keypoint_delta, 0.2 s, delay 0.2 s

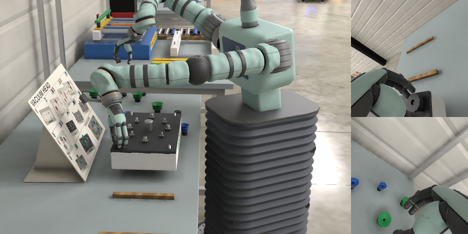R -213 533 1974, 0 100 0, -88 0 48, 37, tips 13 15 104, 20 64 105, 5 64 105. L -177 628 1383, 0 100 -1, -54 1 84, 35, tips 13 -16 104, 20 -63 105, 5 -63 106. Base. Camera 750, 0 37 93, 100 0 0

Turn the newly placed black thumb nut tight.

R501499499504501498496501502t500499500m500500500 L501500498503501494494501509t500499500i500503500m500502499 B500500500
